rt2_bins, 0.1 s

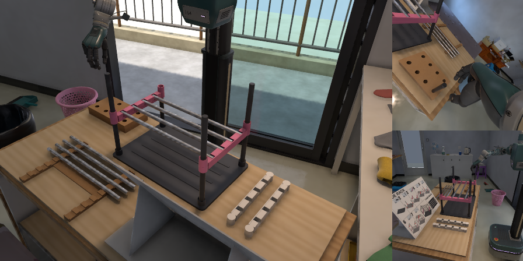R 457 -185 985, -1 0 -100, 95 31 0, 37, tips 15 21 125, 24 73 125, 6 73 125, -10 40 66, -22 39 59. Base. Camera 1195 863 1536, -65 -50 -58, -62 79 2

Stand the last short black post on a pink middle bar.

0 126 132 126 128 128 126 155 128 128 128 128 128 128 128 128 128 128 128 128 128 128 128 128 128 128
